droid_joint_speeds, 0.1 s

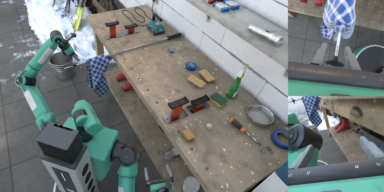R joints -49 10 130 130 -17 97 -31, 19 -427 783, 88 46 -12, 46 -89 -1, 110. L joints 120 53 -70 87 -69 106 2, 555 311 951, 32 -33 -89, -70 -72 2, 42. Torso joints 183. Camera -504 -455 1891, 67 16 -73, 29 -96 5

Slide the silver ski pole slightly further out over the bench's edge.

[0.00, 0.00, 0.00, 0.00, 0.00, 0.00, 0.00, 0.00, -0.01, 0.01, 0.01, 0.03, 0.00, -0.01, 0.02, 0.62, 0.000]
